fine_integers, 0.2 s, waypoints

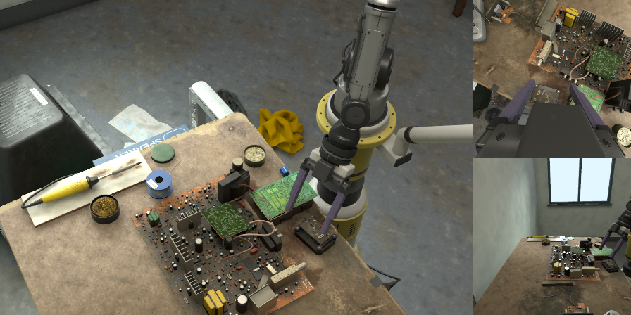R 234 156 92, 46 19 -87, 37 -93 0, 74. Camera 762 723 1177, -34 -54 -77, -86 50 3
23355,15618,9220,-28869,-5504,-7747,7358

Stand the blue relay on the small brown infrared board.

25872,13663,10010,-27869,-7760,-7740,5658
